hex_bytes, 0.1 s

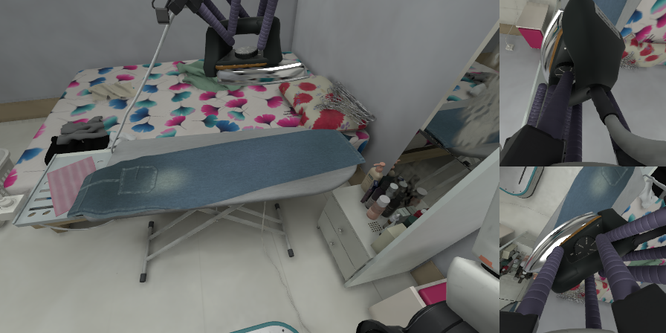R 2 148 502, -23 97 10, -97 -22 -12, 61. L -32 150 539, 63 76 14, -45 21 87, 45. Camera 1304, 0 74 68, 100 0 0

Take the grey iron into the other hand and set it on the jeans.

8008008007FE809802C88800800800800800800B10
